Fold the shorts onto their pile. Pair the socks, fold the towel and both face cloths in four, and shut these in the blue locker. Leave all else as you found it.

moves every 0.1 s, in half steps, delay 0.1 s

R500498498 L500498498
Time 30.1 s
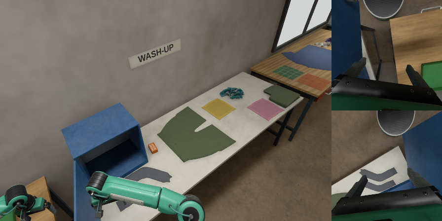C541 R418726350500600500404500473110e506686326 L322744348500600500404500472110e257703284

R500494498 L500494498
R500484498e497488503 L502486498e501488504
R499472496e498472502 L502472498e500474502
R501458496e498460502 L501458496e500460502
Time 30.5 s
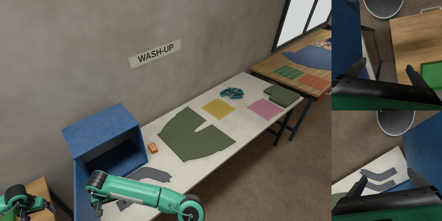C541 R418724351500600499404500473110e506685326 L322742348500600500404500472110e257702284

R501450496e497456503 L499448496e502456502
R500444498e497454503 L500444498e503454503
R500448498e495454503 L500446498e503456503
R500452498e497456503 L500454498e501458504
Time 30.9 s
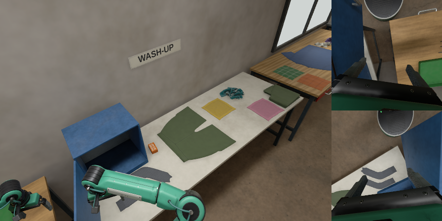C541 R418714350500600500404500473110e506676326 L322732348500600500404500472110e257693284

R500456498e497458503 L499456496e500458502
R499456496e497458503 L501456496e500458502
R501456496e498458502 L502456498e503458503
R501456496e498458502 L500456498e501460504
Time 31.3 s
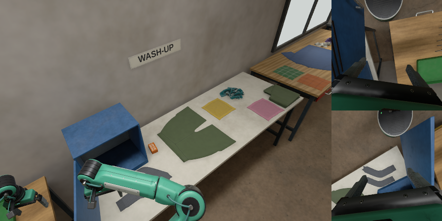C541 R418705350500600499404500473110e506667326 L322723348500600500404500472110e257684284

R502456498e497458503 L500456498e501460504
R500458498e497458503 L499458496e500460502
R500458498e497458503 L499458496e501460504
R499456496e497458503 L500456498e501458504
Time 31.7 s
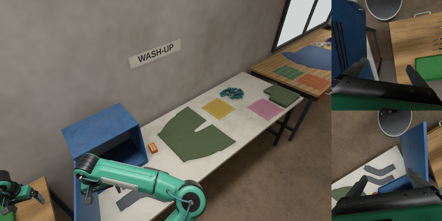C541 R418696351500600499404500473110e506658326 L322714348500600500404500472110e257675284

R499458496e497460505 L502458498e501460504
R499470496e499462504 L502468498e501464504
R502484498 Le498480502
L500496498
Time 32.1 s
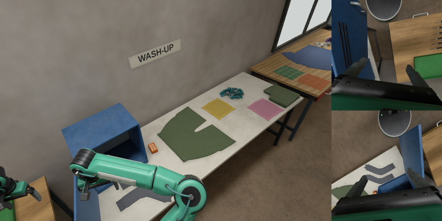C541 R418689350500600499404500473110e506649326 L323707348500600500404500472110e257666284

hold
hold
hold
hold
R499498496 B500499500
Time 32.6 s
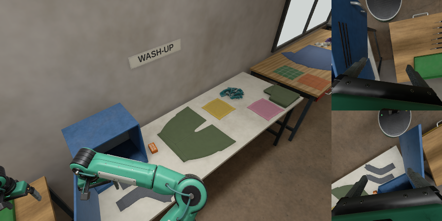C541 R418689351500600499404500473110e506648326 L322707348500600500404500472110e257665284

B501496501
B503492501
B504487502
B505484503
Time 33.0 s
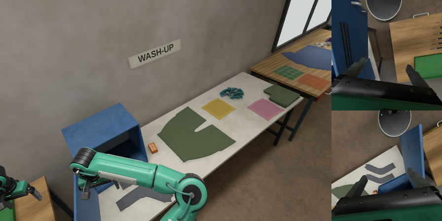C541 R419689351500600500404500473110e507648327 L324707349500600500404501472110e258665285

B506480504
B508476504
B509472504
B510468505
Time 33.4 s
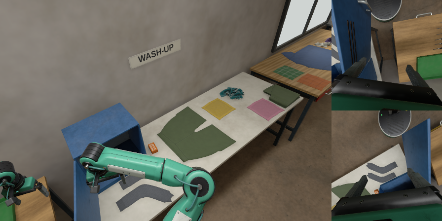C541 R426689357500600500404500472110e513648333 L330707353500600500404500471110e265665288

B511465506
B513461507
B514458507
L502498498 B515454508
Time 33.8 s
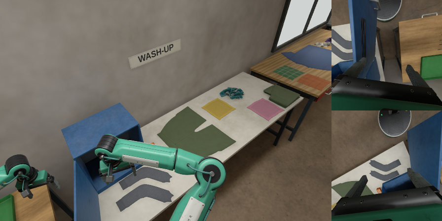C541 R437689366500600500404500470110e524648343 L341707361500600500405500469110e276665294

B515452508
B517448509
B518446509
B519442510
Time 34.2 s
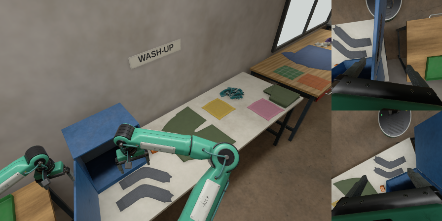C541 R451689379500600500405500468110e539648358 L356707372500600500406500467110e292665303

B519440510
B520438510
B521436510
B521434511
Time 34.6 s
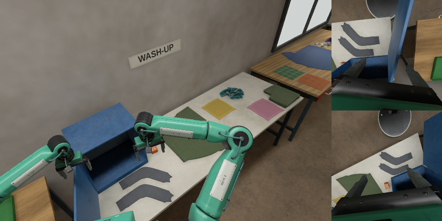C541 R469689396500600499406500465110e556648376 L373707386500600500407500464110e311665315

B522431512
B523430512
B524428512
B524427512
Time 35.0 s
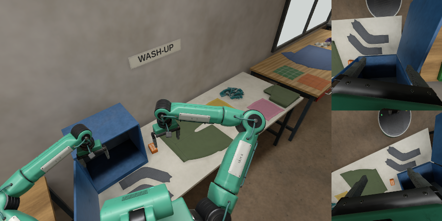C541 R488689415500600499407500462110e576648398 L393707402500600500408500461110e333665329

B524426512
B524426513
B524425513
B525424513
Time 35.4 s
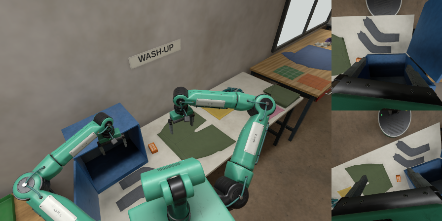C541 R508689437500600499409500459110e596648423 L413707420500600500409500458110e355665345

B525424512
B525424513
B525424513
B525425513
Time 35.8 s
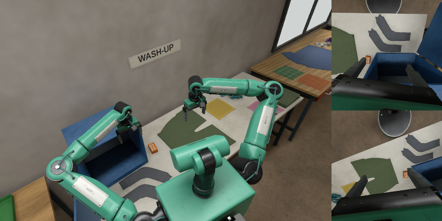C541 R527689460500600499410500456110e616648449 L433707439500600500411500454110e378665362

B524425512
B524426512
B524427512
B523429512
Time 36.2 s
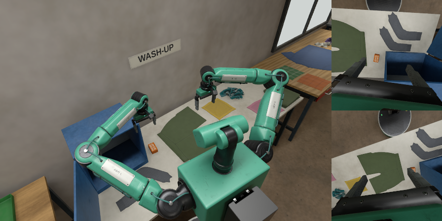C541 R545689483500600499412500452110e635648475 L453707459500600500413500451110e401665380

B522430512
B522432512
B522433511
B521436511
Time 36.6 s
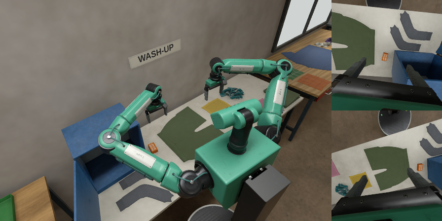C541 R562689505500600499414500449110e651648501 L470707478500600500414500448110e421665397

B521437511
B520440510
B519442509
B517446509
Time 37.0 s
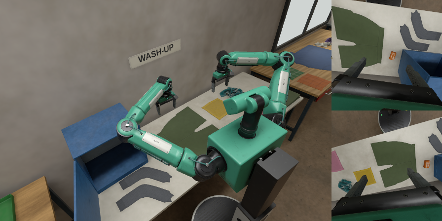C541 R576689525500600499415500447110e665648524 L484707496500600500416500446110e438665413

B516448509
B515452508
B515454508
B514458507
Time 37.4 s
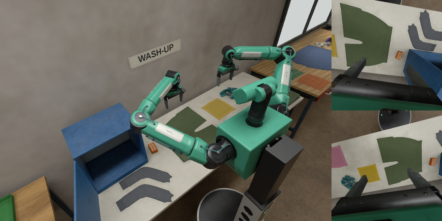C541 R587689542500600499417500445110e677648543 L496707510500600500417500444110e452665427

B513461507
B511465506
B510468505
B509472504
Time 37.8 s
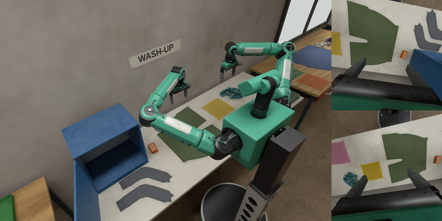C541 R594689555500600499418500443110e685648559 L505707521500600500418500442110e463665438

B508476504
B506480504
B505484503
B504488502
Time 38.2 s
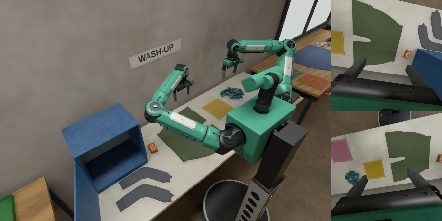C541 R599689563500600499418500442110e690648568 L510707528500600500419500441110e469665444

B503492501
B502495501
hold
hold
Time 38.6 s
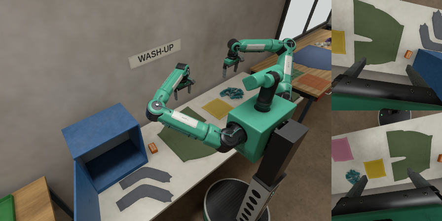C541 R600689565500600499419500442110e692648572 L511707530500600500419500441110e471665447

hold
R500538490500514500495 L492530481500486500495
R502578483500526500490 L487562468500474500490
R503600477500534500500e501522512 L483580459500468500500
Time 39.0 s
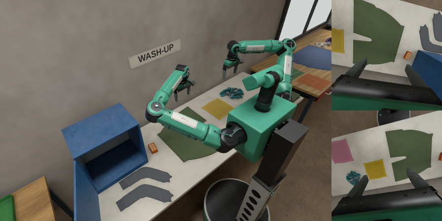C541 R600694564500600499415500447100e692649572 L510711528500600500423500436100e471666446

R501598477500534500495e498516511 L483578459500466500495
R503596477500534500500e494518512 L484578458500466500500
R503596477500532500495e489522517 L487578460500466500495
R504598474500534500500e486522518 L489580459500466500500
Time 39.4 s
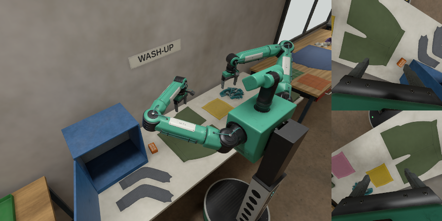C541 R600715560500600499405500469090e692653575 L507727520500600500440500420090e466674438

R505596476500534500495e481520517 L489580461500466500495
R504596474500534500500e478522519 L491580461500468500500
R504596474500532502495e476522520 L492578463500468500495
R506596472500532502500e469524519 L493578461500468500500
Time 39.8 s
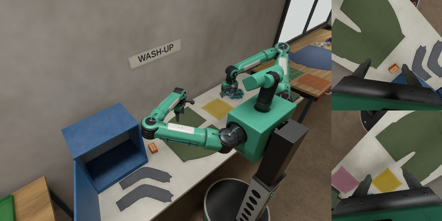C541 R601735555501600499400500493080e688657578 L505744512500600500461500408080e463681431

R506594472500534500495e464528522 L496580462500466500495
R508594472500534500500e458528522 L497580462500466500500
R508594472500534500495e461544527 L498580464500468500495
R509594469500532500500e466572532 L500580463500468502500
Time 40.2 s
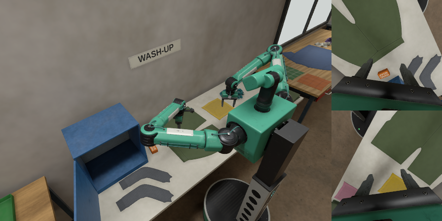C541 R602756549500600500401500517070e681662582 L503761505501600500485500401070e462688425

R509594469500534500495e471588533 L502580463500466502495
R511592469500534502500e469578525 L504580462500466500500
R513592466500534502495e468580520 L506580464500468500495
R512592462500534502500e471582519 L506580464500468500500
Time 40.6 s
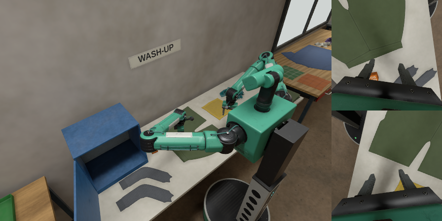C541 R604775543500600500408500540060e674677588 L504778497500600500509500400060e461696420

R514592462498534500495e472590512 L508580463500466500495
R515588460498534500500e488606509 L511580465500466500500
R519588459500534500495e492610502 L512580464500468500495
R523586456500534500500e491600498 L513580466502468500500
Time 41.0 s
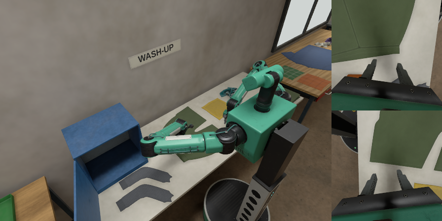C541 R607795535500600499421501561050e669696591 L505796490501600500532499405050e461703418

R524584452500534502495e484590491 L515580466502466502495
R527580447500534502500 L517580465500466502500
R527572447500530500500 L517574467500470500500
R519546465500520500500 L512548479500480500500
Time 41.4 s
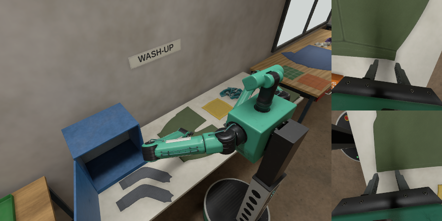C541 R612812525500600499438500578045e667717590 L508812483500600500554500416045e462712416

hold
hold
R502498500
L502498500
hold
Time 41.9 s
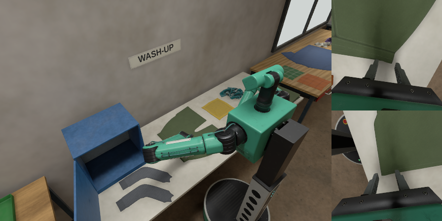C541 R613816522500600500442500582045e667724588 L509817482500600500559500419045e462716416

R504498499 L504498499
L504496499
hold
R502498498
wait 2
R503512505 L498512500
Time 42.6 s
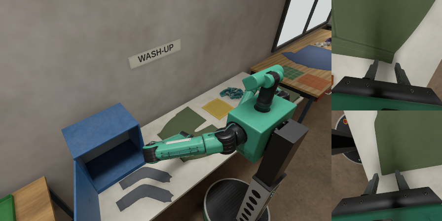C541 R614816522500600500442500582045e667724588 L509816482500600500559500419045e462716416

R504526509 L494528501
R505536511e515522493 L492536502
R505536511500498500500e522530489 L493534504
R504536509e518528490 L496534501
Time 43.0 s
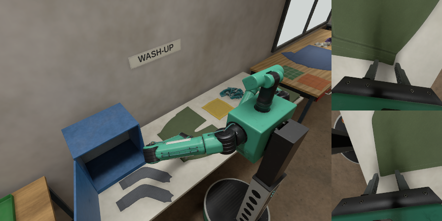C541 R614821524500600500442500582045e668726588 L508821482500600500559500419045e463718417

R503534505 L496534501
R501534504 L498534500e502510518
R502534502 L498532500e504514520
R502522500 L500518500
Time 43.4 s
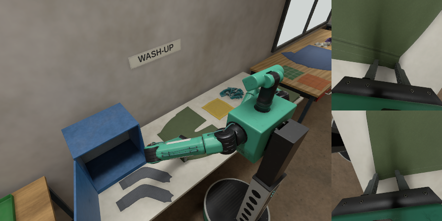C541 R615828525500600500442501581045e671731586 L507829483500600500559500419045e463722420

L502506500
hold
hold
R500502500
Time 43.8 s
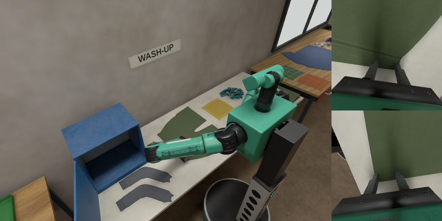C541 R615831525500600500441500581045e670733585 L507831483500600500559500419045e463722421

R500504500
hold
R502502500
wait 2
R500502500500500500494 L500504500500500500494
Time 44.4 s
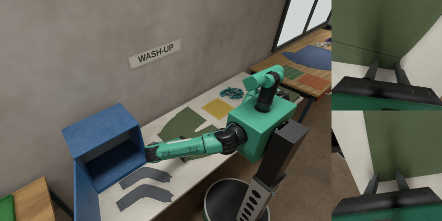C541 R615832526500600500442500581045e670733585 L507831483500600500559500419045e463722421

R498502502500500500490 L500504500500500500490
L500504500
R500502502500500500493 L500504500500500500493
R498502502 L498504502
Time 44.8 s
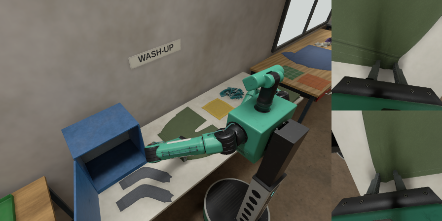C541 R614832526500600500441500581028e670733585 L507830483500600500559500419028e463722421

R498502502500500500494 L498504500500500500494
R499502504 L498504502
R501502504500500500495 L498504500500500500494
L498504502
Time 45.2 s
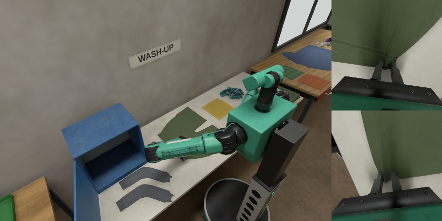C541 R614832527500600500441500581017e670733585 L506830484500600501559500419017e463722421

R500502502500500500494 L498504500498500500494
R498502502 L497504503
R499502504500500500496 L496504501500500500495
R499502504 L496504501
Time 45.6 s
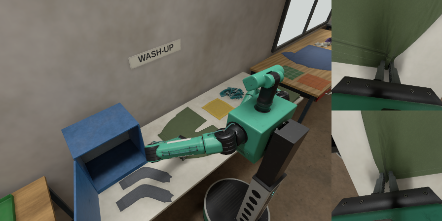C541 R614832527500600500441500581007e670733586 L506830485500600500559500419010e463722422

R499502504 L496506501500500502495
R498502502 L497506503500500502495
R498502502
R498502502
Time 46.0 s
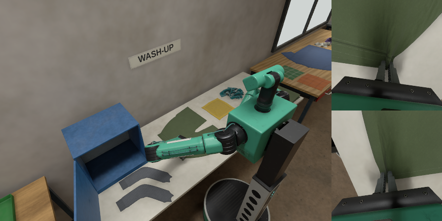C541 R613832528500600500441500581007e670732586 L506830485500600500558500419009e463722422

hold
hold
R494470510 L497490503
R489438517 L493474506
R485420524e501442514 L492462508
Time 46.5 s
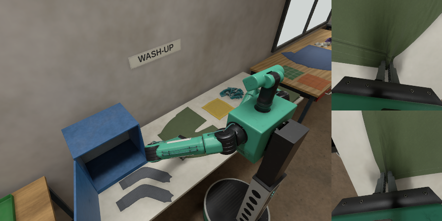C541 R613830528500600500441500581007e670731586 L505830485500600500558500419008e463722422

R485420524502500500495 L494458508
R481422527 L492458510
R480426531 L490462512
R475430536 L489464515
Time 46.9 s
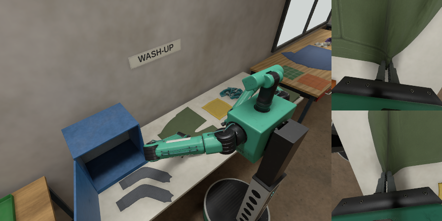C541 R609813534500600500442499581004e672719589 L503822488500600501558500419008e462718420

R472432539 L489464517
R471436543500498498500e497446507 L488466519e496476509
R467440546e497448505 L486468522e497480513
R464442549500500500500e499454504 L484470522
